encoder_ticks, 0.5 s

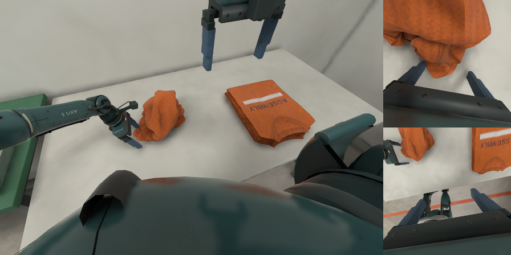R joints 137 54 -108 116 -57 98 -120, 351 -223 1214, 0 0 -100, 0 -100 0, 110. L joints 79 11 -119 53 -57 49 -67, 548 41 821, -4 -35 -94, -100 9 1, 101. Torso joints 457. Base. Head -22 52. Camera 99 -28 1377, 57 -23 -79, -37 -93 0
3606,2668,823,3369,1400,3161,679,110,2952,2177,698,2657,1399,2610,1289,101,457,0,0,2048,1798,2640

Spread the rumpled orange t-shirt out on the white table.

3606,2668,823,3369,1400,3161,679,110,2942,2169,699,2642,1399,2608,1284,101,457,0,0,2048,1799,2639
